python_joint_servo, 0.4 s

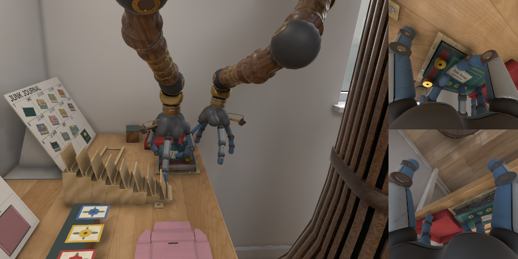R joints -76 62 135 125 148 77 79, 416 -207 35, 12 7 -99, 84 52 14, 195, tips 0 -110 179, 110 0 179, 0 110 179, -110 0 179. L joints 14 74 -123 95 -113 52 97, 536 -78 35, 1 -14 -99, 100 9 0, 30, tips 0 24 161, 117 0 177, 0 -25 161, -116 0 176. Torso joints 505. Base. Camera 318 795 434, 15 -94 -30, -98 -18 6
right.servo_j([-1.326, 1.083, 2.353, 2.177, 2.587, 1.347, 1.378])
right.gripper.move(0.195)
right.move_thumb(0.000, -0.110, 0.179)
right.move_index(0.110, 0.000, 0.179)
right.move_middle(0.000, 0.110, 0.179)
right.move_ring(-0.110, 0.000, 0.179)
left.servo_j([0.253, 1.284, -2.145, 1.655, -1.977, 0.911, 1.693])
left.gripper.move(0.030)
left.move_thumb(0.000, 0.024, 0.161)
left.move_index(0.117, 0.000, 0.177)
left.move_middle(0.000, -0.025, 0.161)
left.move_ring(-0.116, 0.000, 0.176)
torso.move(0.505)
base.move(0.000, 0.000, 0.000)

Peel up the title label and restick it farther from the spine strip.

right.servo_j([-1.324, 1.085, 2.344, 2.160, 2.538, 1.332, 1.401])
right.gripper.move(0.185)
right.move_middle(0.001, 0.096, 0.184)
left.servo_j([0.255, 1.286, -2.144, 1.661, -1.979, 0.913, 1.698])
left.gripper.move(0.015)
left.move_thumb(0.000, 0.014, 0.154)
left.move_index(0.117, 0.000, 0.176)
left.move_middle(0.000, -0.007, 0.149)
